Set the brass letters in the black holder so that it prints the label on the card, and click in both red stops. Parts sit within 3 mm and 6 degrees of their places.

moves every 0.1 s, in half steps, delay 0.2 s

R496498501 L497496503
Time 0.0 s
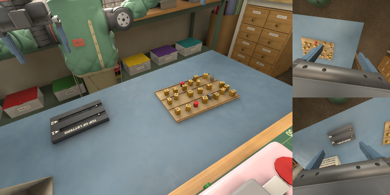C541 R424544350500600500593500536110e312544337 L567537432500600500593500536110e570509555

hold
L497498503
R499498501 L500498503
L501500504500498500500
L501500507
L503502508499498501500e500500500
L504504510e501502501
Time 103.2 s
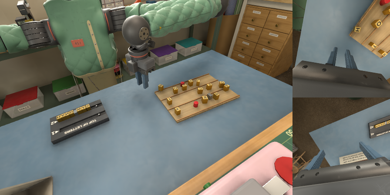C541 R352544322500600500593500536110e247538373 L491595376500600501570500428025e579545465

L547504518
L524502510499498499500
L510500504499498499500
hold
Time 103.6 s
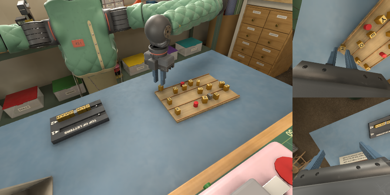C541 R351544322500600500593500536110e247538373 L506597381500600500575500434025e584548480

hold
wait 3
L503498503
hold
hold
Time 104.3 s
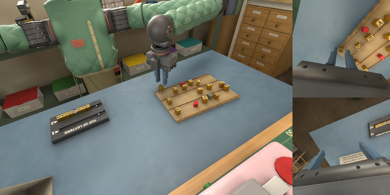C541 R352544322500600500593500536110e247538373 L508597382500600500576500435025e584548482

hold
L500502503
L500506503
L500512503
L500518503
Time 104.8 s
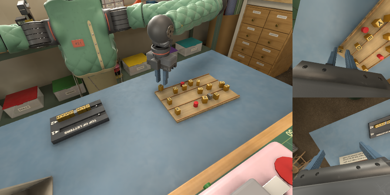C541 R352544322500600500593500536110e247538373 L508598382500600500576500435025e585548482

L499522501
L499520501
L500510503
L501502501500498500485
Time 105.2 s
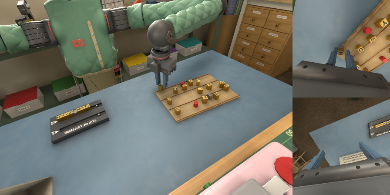C541 R352544322500600500593500536110e247538373 L507603382500600500576500435025e585550481

L501500501
hold
hold
L500496503
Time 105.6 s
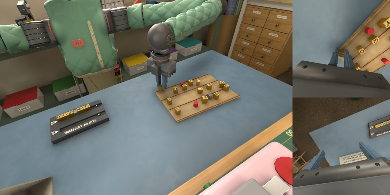C541 R351544322500600500593500536110e247538373 L508604382500600500576500435017e585551481

L500486503500500500493
L500474503
L500460503e496486490
L496452501500502500500e496478490
L482458496500504500500
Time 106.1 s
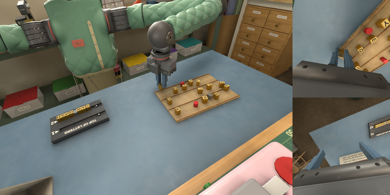C541 R352544322500600500593500536110e247538373 L508600382500600500576500435017e585549481

L462468487500506500500
L431482476500510500500
L404494469500514500500e466488401
L385498465500518500500e457482390
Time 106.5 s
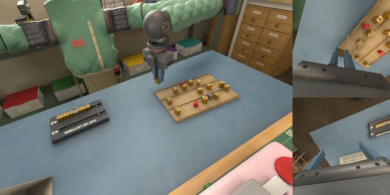C541 R351544322500600500593500536110e247538373 L501592379501600500574500433017e582545473

L381498464499518501500e447486386
L381498464499518501500e441492386
L381498464500520503500e433492386
L381500464500520503500
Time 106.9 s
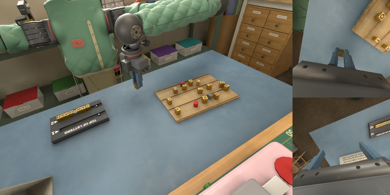C541 R351544322500600500593500536110e247538373 L476593371501600500565500424017e571541449

L385504465500518500500
L394508468500516500500
L409508472499514501500e436504423
L439508482499510501500e452504447
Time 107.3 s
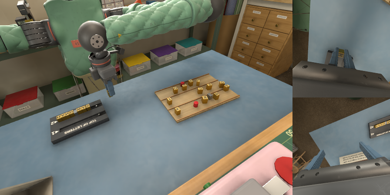C541 R351544322500600500593500536110e247538373 L450594362501600501553501415017e555540426

L462508490499506501500e467508465
L483506497
L494502500
hold
